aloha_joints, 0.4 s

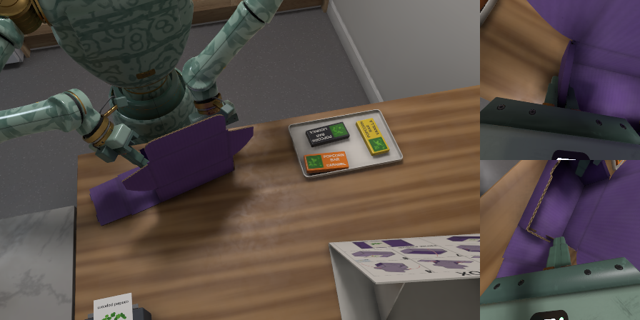R joints 82 46 -69 122 -139 80 -89, 533 -92 89, 39 46 -80, 52 61 60, 0. L joints 131 17 -136 120 -142 66 -79, 537 109 27, 53 3 -85, 4 -100 -1, 9. Torso joints 193. Base. Camera 1046 -54 876, -47 19 -86, 40 92 -2
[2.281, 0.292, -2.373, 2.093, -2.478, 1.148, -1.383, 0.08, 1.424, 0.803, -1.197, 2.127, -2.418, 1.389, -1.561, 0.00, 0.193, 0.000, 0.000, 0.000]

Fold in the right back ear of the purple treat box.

[2.253, 0.386, -2.366, 2.130, -2.573, 1.092, -1.317, 0.00, 1.256, 1.153, -1.036, 2.134, -2.068, 1.076, -1.830, 0.00, 0.192, 0.000, 0.000, 0.000]
